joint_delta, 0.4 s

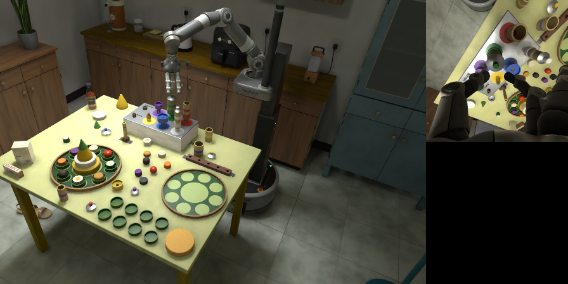R joints -27 38 39 76 -45 85 -82, 442 508 1189, -3 5 -100, -55 83 6, 30, tips 0 -28 176, 30 124 158, 0 26 178, -30 124 158. Torso joints 871. Base. Camera -433 2090 2133, 27 -75 -60, -92 -39 8

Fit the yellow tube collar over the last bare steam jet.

R500499500502500499501500t500501500i500501500m500500500r500501499 B497500498
